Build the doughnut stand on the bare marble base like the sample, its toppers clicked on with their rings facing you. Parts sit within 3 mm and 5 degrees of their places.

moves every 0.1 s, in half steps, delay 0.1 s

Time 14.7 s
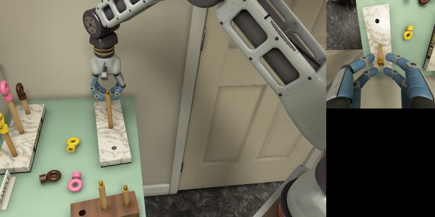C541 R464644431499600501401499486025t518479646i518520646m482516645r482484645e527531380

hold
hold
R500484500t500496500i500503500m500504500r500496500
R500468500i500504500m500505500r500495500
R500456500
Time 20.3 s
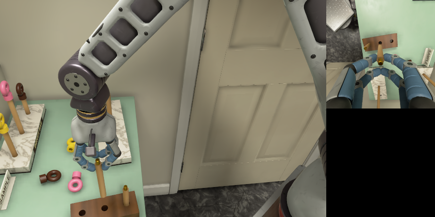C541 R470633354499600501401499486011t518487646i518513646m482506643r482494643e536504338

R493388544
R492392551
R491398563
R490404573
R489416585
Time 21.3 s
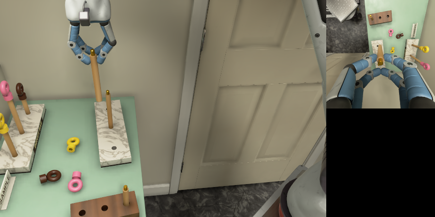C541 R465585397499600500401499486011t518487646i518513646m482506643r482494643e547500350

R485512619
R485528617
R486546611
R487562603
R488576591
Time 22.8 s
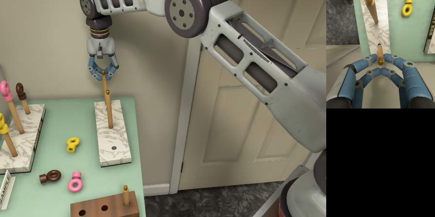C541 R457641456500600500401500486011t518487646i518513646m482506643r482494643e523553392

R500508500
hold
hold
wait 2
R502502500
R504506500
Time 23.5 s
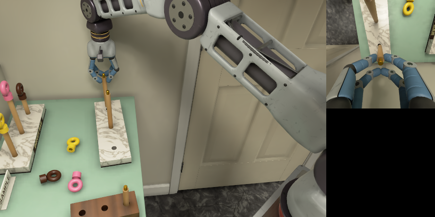C541 R457644456499600501401499486011t518487646i518513646m482506643r482494643e523554393

R504508500
R502508500
R500510500
R500510500
R500510500
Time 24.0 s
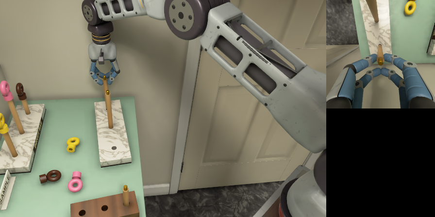C541 R458647456499600501401500486011t518487646i518513646m482506643r482494643e523554393

R500508500
R500510500
R500510500
R500510500
R502508500
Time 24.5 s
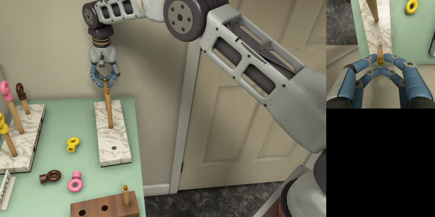C541 R458649456499600501401500486011t518487646i518513646m482506643r482494643e523555393

R502508500
R502510500
R502510500
R502510500i500483493
R500510500
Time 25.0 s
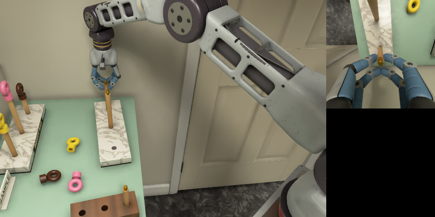C541 R458652456499600501401499486011t518487646i518513646m482506643r482494643e523556394

R500510500
R500506500
hold
hold
hold
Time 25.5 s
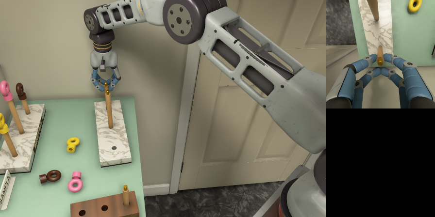C541 R458653456499600501401499486010t518486646i518513646m482506643r482494643e522557394

Rt500507498i500488495m500494498r500505498
Rt500502500i500497499m500498500r500502500
Rt500500499i500501500m500501500r500499500
Rt500500499
Rt500499499m500501499r500499499
Rt500499500i500501500
Rt500497500i500503500m500503500r500497500
Rt500495501i500506500m500508502r500491502
Rm500510503r500490503
Rm500509502r500491502
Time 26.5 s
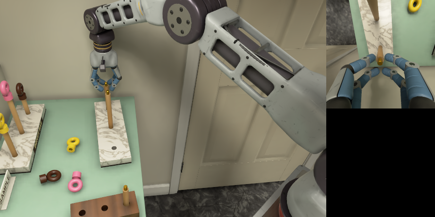C541 R458653456499600501401500486022t518481646i518519646m482512644r482488644e522557394

Rm500506502r500494502
hold
Rm500502501r500498501
hold
Rr500499500
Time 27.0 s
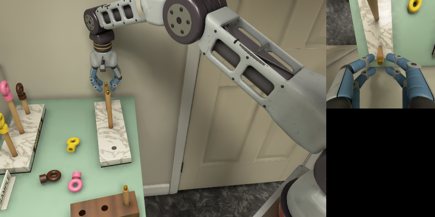C541 R458653456499600501401500486026t518479647i518521646m482520647r482480647e522557394

hold
R500496500t500498500i500502500m500503500r500497500
R500482500t500496500i500504500m500505500r500496500
R500466500r500496500
R500452500
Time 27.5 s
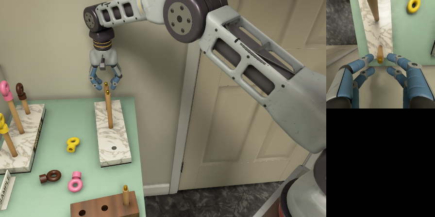C541 R458651456499600501401500486031t518476647i518523646m482523647r482477647e523556394

R503444492
R507440475
R513446451
R520458428
R524472408
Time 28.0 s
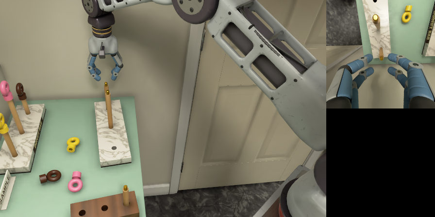C541 R460636448499600501401499486033t518475647i518525646m482525647r482475647e526543389

R530478395
R530482389
R533486385
R533494385
R533500383
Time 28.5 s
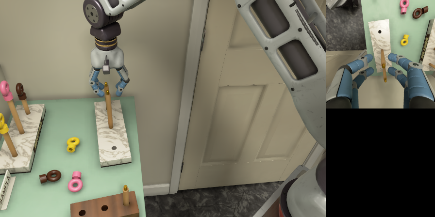C541 R469631419499600501401499486033t518475647i518525646m482525647r482475647e533520372

R533508385
R533512385
R531518387
R531524387
R532528389
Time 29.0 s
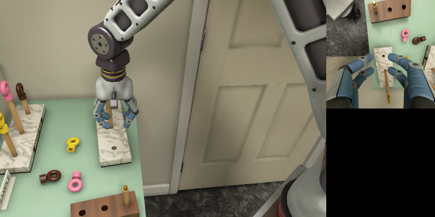C541 R477635387499600501401499486033t518475647i518525646m482525647r482475647e538507356

R532534389
R528538394
R524542410
R519542434
R512542465
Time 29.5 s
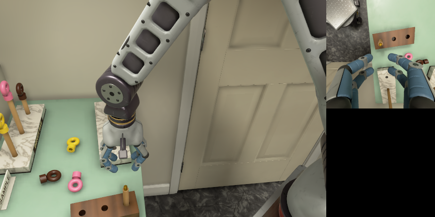C541 R485645360499600501401499486033t518475647i518525646m482525647r482475647e538504343

R503536488
hold
R500504500
hold
hold
hold
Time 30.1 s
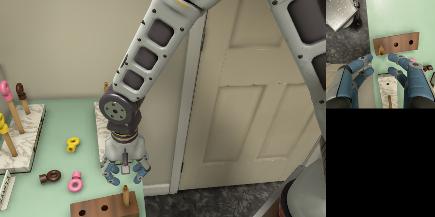C541 R486651357499600500401499486033t518475647i518525646m482525647r482475647e533507342

R496514502t500503500i500498500m500497500r500503500
R494528501t500503499i500497499m500496499r500504499
R494540499t500507498i500491498m500491498r500510498
R498546498t500503500i500498500m500498500r500502500
R498544500t500503501i500497501m500497501r500503501
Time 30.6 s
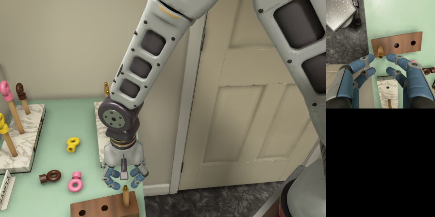C541 R485657357499600500401499486023t518480646i518519645m482519645r482481646e529510344

R500534500t500501500i500498500m500498500r500502500
R500518500t500506498i500491497m500490497r500510497
R500506500t500501500i500499500m500499500r500501500
Rt500503499i500497499m500497499r500503499
Rt500497501i500504502m500502502r500498502
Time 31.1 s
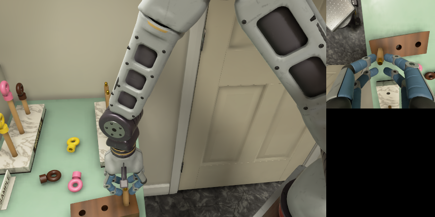C541 R485663357499600500401499486015t518484645i518515645m482514645r482487645e524515345

Rm500498501r500502501
Rr500502501
Rt500502499i500497499m500498499r500502499
Rt500507498i500490497m500492497r500508497
Rt500502500i500498500m500499500r500501500
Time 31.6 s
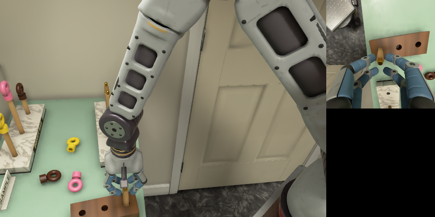C541 R485663357499600500401499486018t518483646i518517646m482513646r482488646e524515345

hold
Rt500501500i500497499m500499500r500501500
Rt500507497i500489496m500490496r500510496
Rt500511496i500484494m500485494r500515494
hold
hold
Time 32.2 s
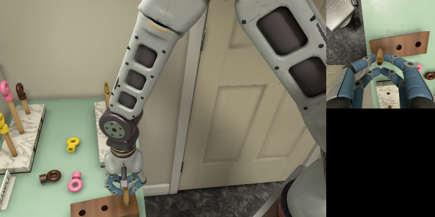C541 R485663357499600500401499486011t518485645i518513645m482506644r482494644e524515345

hold
R500486500r500510495
R500470500t500510496
R502456500
R500452504
R493452523
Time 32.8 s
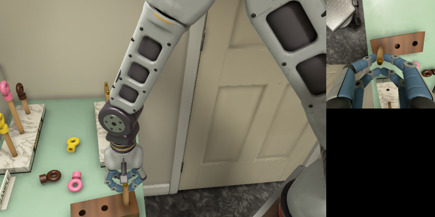C541 R485659357499600500401499486011t518486646i518513645m482506644r482495644e528511344

R484458551
R475474580
R469492597
R466502607
R466500609
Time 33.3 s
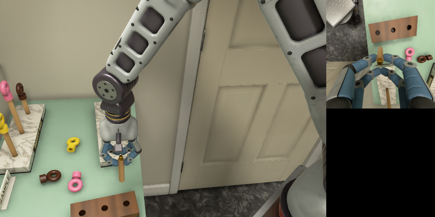C541 R480649373499600500401499486011t518486646i518513645m482506644r482495644e532510351

R466500609
R468502605
R472506593
R477510576
R485520545
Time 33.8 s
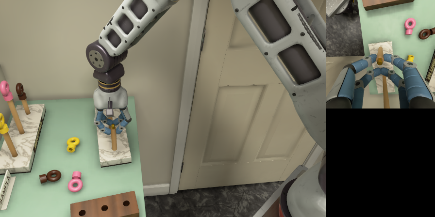C541 R471650401500600500401500486011t518486646i518513645m482506644r482495644e528520366

R494528517
R500520502
hold
hold
R500500500
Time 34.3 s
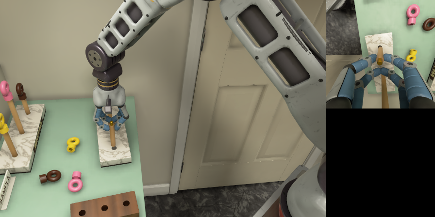C541 R470654407499600501401499486011t518486646i518513645m482506644r482495644e526525370

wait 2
R500502500
R502504500
R504508500
R502510500
R500510500
R500508500
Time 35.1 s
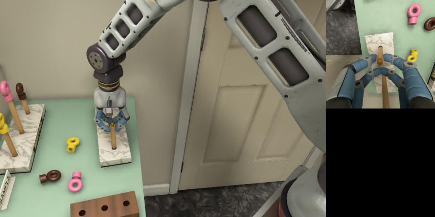C541 R470656407499600501401499486011t518486646i518513645m482506644r482495644e526525370

R500508500
R500510500
R500510500
R500510500
R500510500
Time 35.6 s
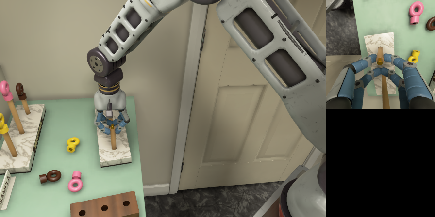C541 R470658407499600501401499486011t518486646i518513645m482506644r482495644e525527371

R500510500
R500510500
R498510500
R498510500
R500508500
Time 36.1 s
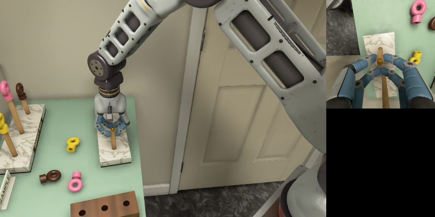C541 R470661407499600501401499486011t518486646i518513645m482506644r482495644e524528372

R500508502
R500510500
R500508500
R500504500
hold
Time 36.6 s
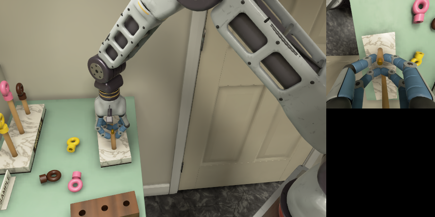C541 R470664408499600501401499486011t518486646i518513645m482506644r482495644e523530372

hold
Rt500505499i500493498m500495498r500505498
Rt500499500i500499500m500499500r500501500
Ri500501500m500501500r500499500
hold
Rt500500499i500501500m500501500r500499500
Rt500499500i500501500r500499500
Rt500495500i500505500m500505500r500495500
Rt500494501i500506500m500510501r500489501
Rm500511502r500489502
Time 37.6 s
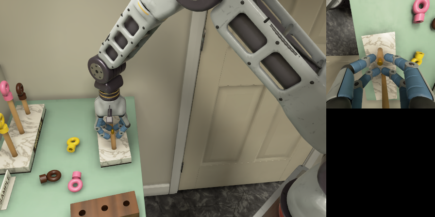C541 R470664408499600501401499486020t518481646i518517646m482510645r482490645e523530372

Rt500499501r500491502
Rm500505501
hold
Ri500500501
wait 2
R500484500t500497500i500503500m500503500r500496500
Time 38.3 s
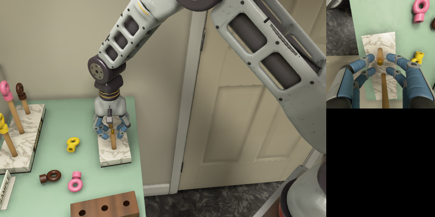C541 R470664408499600501401499486026t518479647i518521647m482521647r482480647e523530372

R500468500t500493500i500507500m500507500r500493500
R500456500t500490500i500510500m500510500r500490500
R498452498t500489500i500511500m500511500r500489500
R487448489500508500500t500491500i500510500m500510500r500490500
R470454479498518502500m500507500r500493500
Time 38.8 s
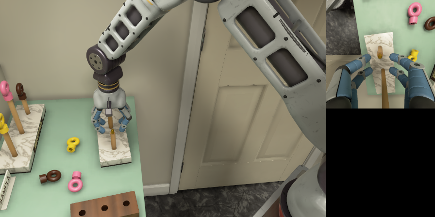C541 R470655407499600501401499486045t518469647i518530647m482530647r482470647e526525370

R451474466496530502500
R436496457496542502500
R433510452494550503500
R437514455494554503500
R438520457494554503500
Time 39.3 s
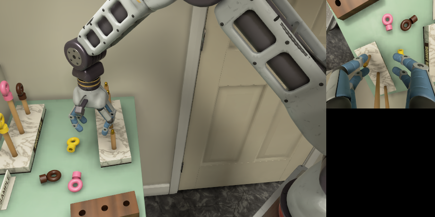C541 R458649399498600498401498513057t518464647i518536647m482537647r482464647e522526364

R439524455493554505500
R440528457493554505500
R442530457494554503500
R442536459494554503500
R444540460493550505500
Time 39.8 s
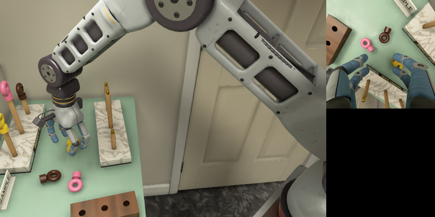C541 R440656386492600494423497564057t518464647i518536647m482537647r482463647e512534360

R448544464496542504500
R453546467498530502500
R470544479498516502500
R489536493500508502500
R498520500
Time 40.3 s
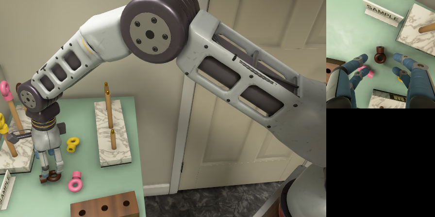C541 R427668376488599494449499586057t518464647i518536647m482537647r482463647e504546356

hold
hold
hold
hold
R498516500i500499500m500499500r500501500
R496532498t500502500i500498500m500498500r500502500
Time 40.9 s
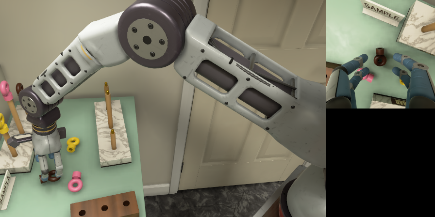C541 R426671376487599494450499587057t518464647i518536647m482537647r482463647e503548356

R496542496498500500500t500503499i500496499m500497499r500503499
R496538496t500507499i500491499m500491499r500509499
R496534498t500503500i500497500m500498500r500503500
R496524498i500498500m500499500
R498512500t500500501i500501500m500500501r500499500
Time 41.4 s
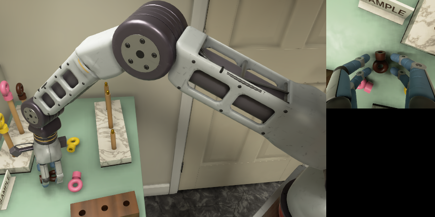C541 R425680375487599493450500587045t518469646i518530646m482531646r482470646e500555356

hold
Rt500502500i500499500r500502500
Rt500505499i500495500m500496500r500505500
Rt500508499i500491500m500493499r500508500
Rt500510500i500489500m500490500r500510500
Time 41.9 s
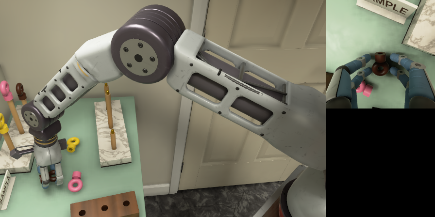C541 R425682375487599493450499587040t518472646i518528646m482529647r482472646e500556357

Rt500511500i500488500m500499500r500500501
Ri500493500m500499499r500501499
Rt500500499i500498499m500493498r500507498
Rt500503497i500493496m500486496r500514496
Rt500506496i500488494m500482495r500517495
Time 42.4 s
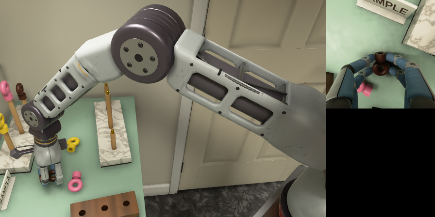C541 R425682375487599493450499587022t518481647i518519647m482528647r482473647e500556357

Rm500484495
Ri500491497m500485496r500517495
Rt500506498
hold
R500498500t500511496i500485494m500479493r500524492
R502484502t500525488i500466481m500459480r500543478
R506468503t500538475i500451460m500443459r500558457
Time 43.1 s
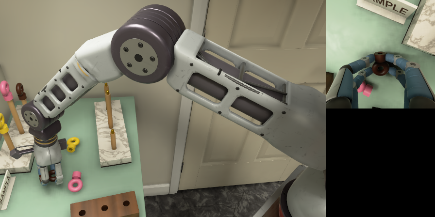C541 R425681375487599493450499587019t518482645i518517645m482526646r482474646e500556357

R512446501498506502500t500539473i500449456m500441454r500559453
R520430500492514501500t500537474i500450457
R530424499484528498500t500535476i500451458r500559452
R539430496476538495500t500534477i500450458m500441454r500559453
R539440496471546493500
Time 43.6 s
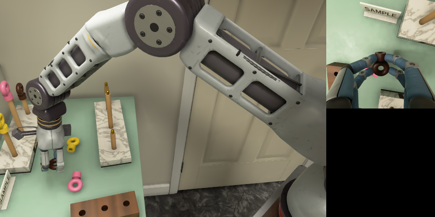C541 R430667375486598489461505592013t519486643i518515644m482525646r482475646e506543357

R534448500467548492500
R532456500467548492500
R532458500467548492500
R532462502465548492500
R532462504463546490500
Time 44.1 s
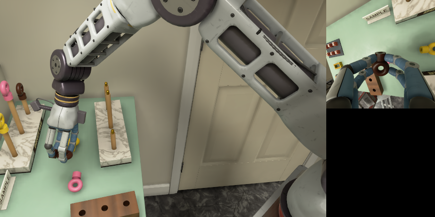C541 R439652374482593467505534594013t519486643i518515644m482525646r482475646e515533363

R532464504463546490500
R534466504461546490500
R536468506461544490500
R535468508461542488500
R538470506459542487500t499533478m500441453r500559452
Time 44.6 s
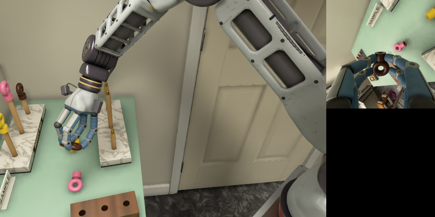C541 R448642375471579446546561565013t519486643i518515644m482525646r482475646e524527371

R537474508459544489500
R539476510459542489500
R539480512459540487500
R539484514457540487500
R540488517457540489500
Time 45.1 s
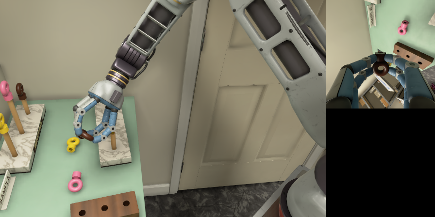C541 R459634378453558434572569510013t518486643i518515644m482525646r482475646e533524378

R540492519457540489500
R538496518455540489500
R538500518455540489500
R538502522455540489500
R538504524455538491500
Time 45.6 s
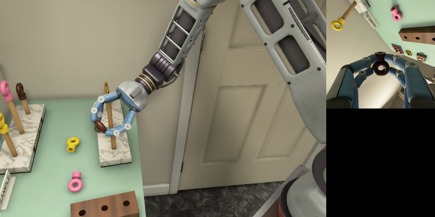C541 R469632383432536436571553454013t518486643i518515644m482525646r482475646e540526387

R535508526455538491500
R531510530456538493500t500533479
R526514535456538495500
R515524546456538497500
R500532554460536500500
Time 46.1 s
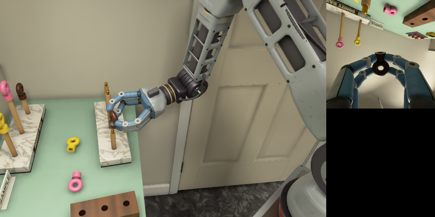C541 R477634391415519451552524418013t519486643i518515644m482525646r482475646e546531397

R482542556472528503500
R471546547481518504500
R479544528488510503500
R491536509494504499500
R498520500
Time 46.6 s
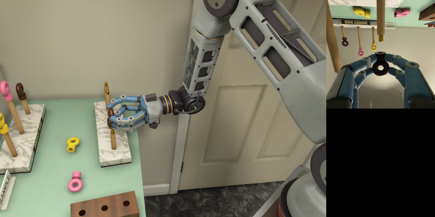C541 R473645404406507468532501405013t519486643i518515644m482525646r482475646e543547406

R500506498500502500500
hold
R500500500
Rt500532480m500441452r500559451
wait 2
R500502500498502496500
